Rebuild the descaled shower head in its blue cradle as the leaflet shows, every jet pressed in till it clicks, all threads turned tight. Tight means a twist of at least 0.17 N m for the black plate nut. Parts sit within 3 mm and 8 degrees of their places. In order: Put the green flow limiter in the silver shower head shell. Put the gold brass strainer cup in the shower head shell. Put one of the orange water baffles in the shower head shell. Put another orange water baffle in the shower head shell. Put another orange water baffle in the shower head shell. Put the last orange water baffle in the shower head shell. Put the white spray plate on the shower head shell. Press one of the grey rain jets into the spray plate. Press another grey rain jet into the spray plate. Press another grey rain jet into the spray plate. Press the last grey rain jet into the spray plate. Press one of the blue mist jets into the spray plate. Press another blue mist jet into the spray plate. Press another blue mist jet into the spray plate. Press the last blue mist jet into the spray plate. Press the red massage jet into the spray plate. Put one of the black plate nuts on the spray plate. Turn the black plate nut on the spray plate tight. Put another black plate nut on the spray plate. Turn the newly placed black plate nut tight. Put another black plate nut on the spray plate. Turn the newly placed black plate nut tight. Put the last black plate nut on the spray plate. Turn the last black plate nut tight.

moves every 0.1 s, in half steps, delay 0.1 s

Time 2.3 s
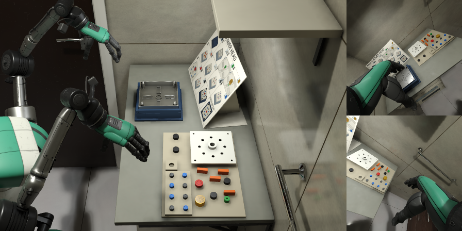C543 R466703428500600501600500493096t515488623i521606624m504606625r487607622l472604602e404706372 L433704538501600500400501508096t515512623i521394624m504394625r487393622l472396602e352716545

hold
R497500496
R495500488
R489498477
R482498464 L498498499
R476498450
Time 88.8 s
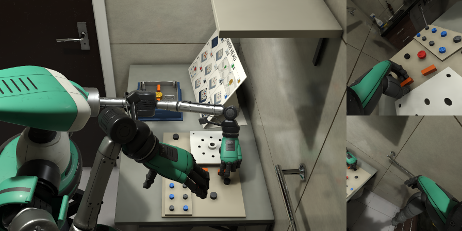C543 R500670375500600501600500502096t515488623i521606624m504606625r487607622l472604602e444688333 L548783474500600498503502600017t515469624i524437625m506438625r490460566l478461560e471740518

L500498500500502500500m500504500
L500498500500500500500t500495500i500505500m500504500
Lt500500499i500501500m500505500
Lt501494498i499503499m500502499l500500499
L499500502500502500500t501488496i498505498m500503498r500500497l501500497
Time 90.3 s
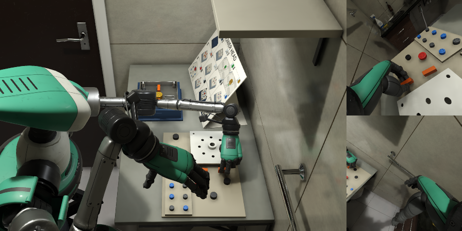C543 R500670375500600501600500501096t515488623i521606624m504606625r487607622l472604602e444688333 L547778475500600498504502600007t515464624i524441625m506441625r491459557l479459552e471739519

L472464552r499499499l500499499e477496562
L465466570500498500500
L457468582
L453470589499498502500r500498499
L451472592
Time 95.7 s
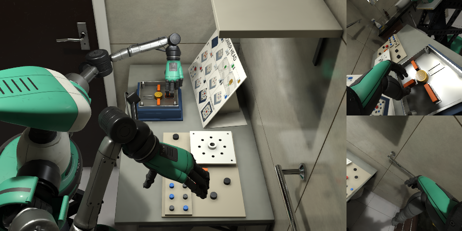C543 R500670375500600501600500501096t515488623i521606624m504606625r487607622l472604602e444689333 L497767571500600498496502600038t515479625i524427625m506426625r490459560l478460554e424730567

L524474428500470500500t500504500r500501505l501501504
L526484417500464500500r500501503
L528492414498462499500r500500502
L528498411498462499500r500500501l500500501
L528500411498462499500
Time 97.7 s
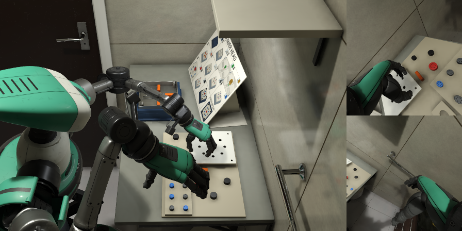C543 R500670375500600501600500501096t515488623i521606624m504606625r487607622l472604602e444689333 L526771482502600499403503522048t515485625i524422625m506422625r490460566l479461560e449744550

L510530464501484498500
L504528483
L501520496
hold
L499502502
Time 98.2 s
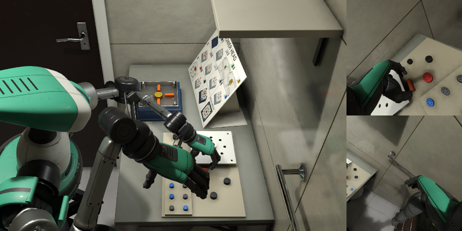C543 R500670375500600501600500502096t515488623i521606624m504606625r487607622l472604602e444689333 L528777475503600500401503513048t515485625i524422625m506422625r490460566l479461560e452748546

L500500500
hold
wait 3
L497504500499498502500
L496512502499496502500
L497518500
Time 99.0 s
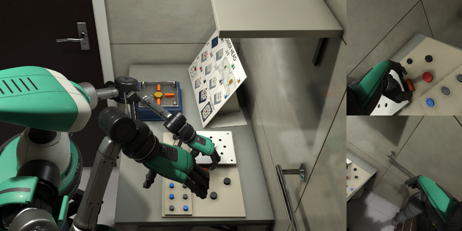C543 R500670375500600501600500501096t515488623i521606624m504606625r487607622l472604602e444689333 L528778475502600499401502512048t515485625i524422625m506422625r490460566l479461560e452748546

L499522502
L500520500
L500514500
L498508499
L500504500e500494503
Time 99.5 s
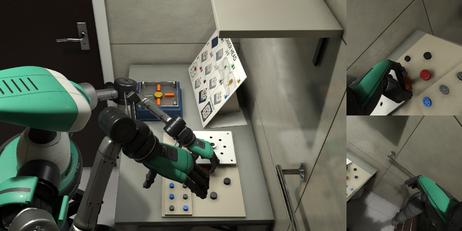C543 R500670375500600501600500501096t515488623i521606624m504606625r487607622l472604602e444689333 L528783475502600499401502511048t515485625i524422625m506422625r490460566l479461560e451750546

L500502500
hold
hold
Lt500495500i500505500m500505500
hold
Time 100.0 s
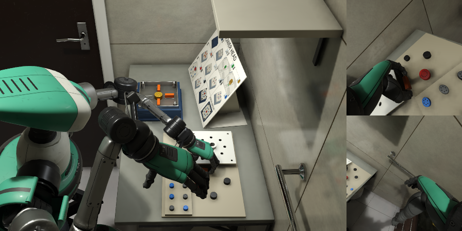C543 R500670375500600501600500502096t515488623i521606624m504606625r487607622l472604602e444689333 L528783475502600499401502511046t515484625i524423625m506423625r490460566l479461560e451749546

Lt500495500i500505500m500505500
L500498500500498500500t500495500i500505500m500505500
L500500500500500500500i500505500m500505500
Lt500499500i500501500m500501500
L499500502t500493498i499501499m500501499r500500499l500500499
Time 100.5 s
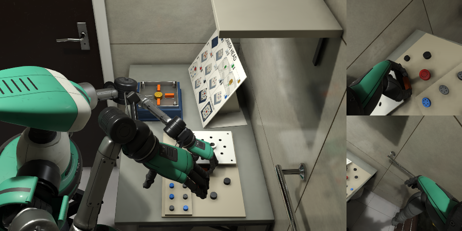C543 R500670375500600501600500501096t515488623i521606624m504606625r487607622l472604602e444689333 L528783475502600499401502511037t515480625i524429626m506429626r490460566l479461560e451749546

L499500502500498500500t501488497i499504499m500504498r500500497l500500497
L500500500500500500500t501484497i499507499m500507498l501500497
L498498499500502500500t501486497r500500497
Li499508498r500500497l501499498
L500496500l501500498
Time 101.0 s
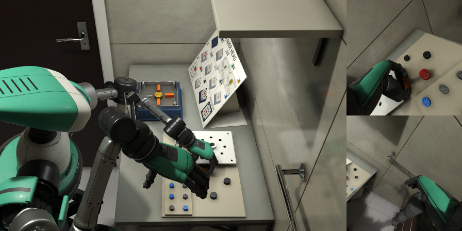C543 R500670375500600501600500501096t515488623i521606624m504606625r487607622l472604602e444689333 L528783475502600499401502511035t515478624i524429625m506428625r490460562l479461556e451749546

L500486500500502500500m500507498r500500497l500500498
L501478498500506500500i499507499r500500497l500500498
L501480496500518500500
L502488494500530500500r500499497l500499498
L501494493500536500500
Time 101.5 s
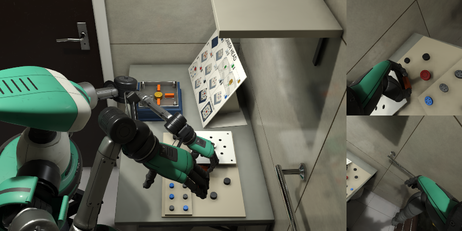C543 R500670375500600501600500502096t515488623i521606624m504606625r487607622l472604602e444689333 L528779475502600499403502524035t515478624i524429625m506428625r491460558l479460553e451747547

L502496494500536500500
L502498494498536499500r499499499l500499499
L501500493498536499500
L501504493499536502500
L501504493499536502500r500498499
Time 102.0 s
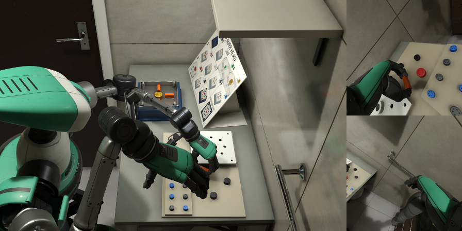C543 R500670375500600501600500502096t515488623i521606624m504606625r487607622l472604602e444689333 L528779473502600499416502555034t515478624i524429625m506428625r490458556l478459551e450746548

L501508493500536500500
L502512494500534500500
L501516496500522500500
L498514499
L497510500
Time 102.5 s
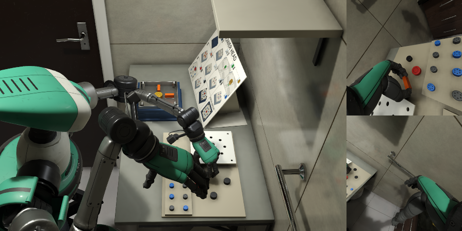C543 R500670375500600501600500501096t515488623i521606624m504606625r487607622l472604602e444689333 L529783471502600498431502572034t515478624i524429625m506428625r490457556l478459551e451747547

hold
L500500500
hold
Lt500490498i499505499m500505498
L500498500500502500500t500497500i500502500m500502500
Lt500501500i500499500m500499500
Lt500501500m500499500
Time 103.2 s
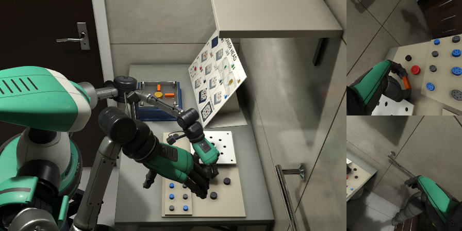C543 R500670375500600501600500501096t515488623i521606624m504606625r487607622l472604602e444689333 L529783471501600498431502573036t515479624i524428626m506428625r490457556l478459551e451748547

Lt500501500i500498500m500498500
Lt500502500i500497500m500497500
L498496499t500505500i500494500m500495500r500501501l500501501
L500488500t500504500r500501502l500501504
L503478500500498500500i500497500r500502506l500501503
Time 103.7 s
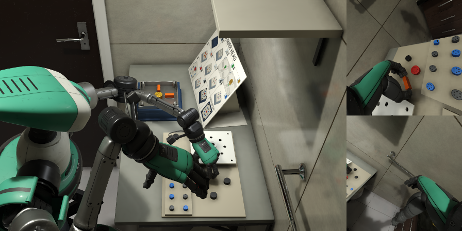C543 R500670375500600501600500501096t515488623i521606624m504606625r487607622l472604602e444689333 L529782471501600498432502573047t515484624i524422626m506422625r490458557l478459553e451747547

L513476500500486500500r500501504l501501506e508486499
L523480501500472500500r500501507
L528486500500466500500l501501504
L527488499500464500500r500501503
L527492499501464498500r500500501
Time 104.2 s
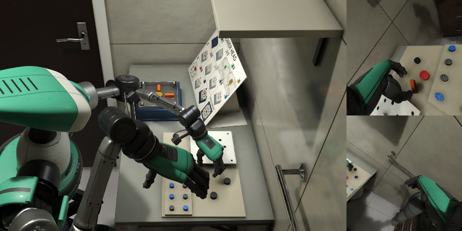C543 R500670375500600501600500501096t515488623i521606624m504606625r487607622l472604602e444689333 L534777471501600498416502555048t515485624i524421626m506422625r490460565l479461559e454745544

L524494499501464498500r500500501
L521494500501464498500
L518492500500464500500
L516494500500464500500
L513496500501464498500
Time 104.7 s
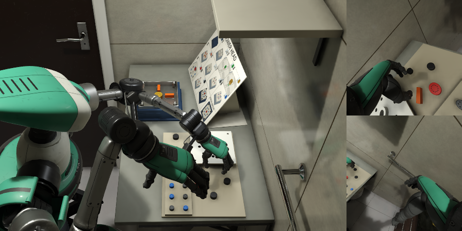C543 R500670375500600501600500501096t515488623i521606624m504606625r487607622l472604602e444689333 L540776471502600499403502524048t515485624i524421626m506422625r490460566l479461559e458746539

L507496501501464498500
L504494498500464500500
L500494500500464500500
L497496500503464500500e513494482
L493496499503466500500
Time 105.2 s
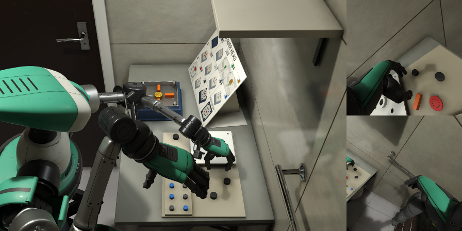C543 R500670375500600501600500502096t515488623i521606624m504606625r487607622l472604602e444689333 L541775472503600500400503491048t515485624i524421626m506422625r490460566l479461559e462746534

L490496499500466500500
L484498500500464500500
L482498500502464501500
L479498498502464501500
L476498498500464500500
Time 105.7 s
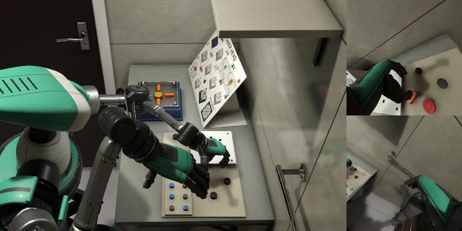C543 R500670375500600501600500501096t515488623i521606624m504606625r487607622l472604602e444688333 L537774471502600501409502459048t515485624i524421626m506422625r490460566l479461559e465747529

L474500499500464500500
L473502501502466501500
L472504500502466501500
L472508500502468501500e507506482
L483510499500480500500
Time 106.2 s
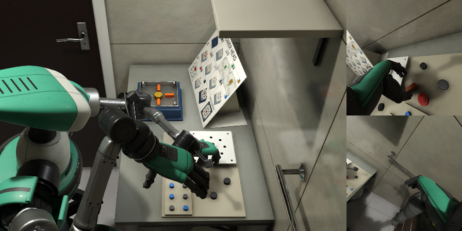C543 R500670375500600501600500502096t515488623i521606624m504606625r487607622l472604602e444688333 L530775471502600502426502432048t515485624i524421626m506422625r490460566l479461559e466749524

L494512500500492500500
L499508502
hold
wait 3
L500500500
hold
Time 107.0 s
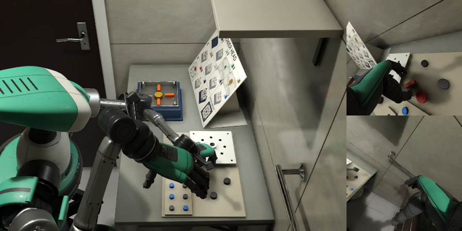C543 R500670375500600501600500502096t515488623i521606624m504606625r487607622l472604602e444689333 L529777471502600502429502430048t515485624i524421626m506422625r490460566l479461559e466750523

hold
L498502499t500494500i500506500m500506500
L500506500t500489500i500512500m500511500
L500508500t500488500i500512500m500512500
L499508502t500496499i499502499m500502499
L499514502t500501500i500502500m500501500
L500520500t500501500i500501500
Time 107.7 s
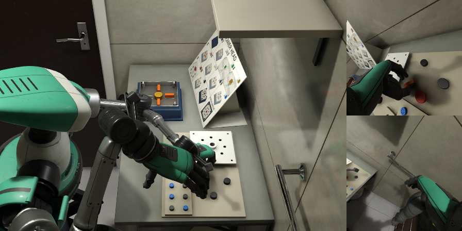C543 R500670375500600501600500501096t515488623i521606624m504606625r487607622l472604602e444689333 L529779471501600502429502430027t515474624i524432625m506432625r490460566l479461559e465751524

L500520500t500495499i500505499m500504499r500500499l500500499
L500514500t500499500i500502500m500502500r499500500l500500501
L499510502t500499500i500501500m500501500r499500500l500500501
Lt501495499i499503500m500502500r500500499l500500499
Lt500501500i499500500m500500501r501500500l501500500
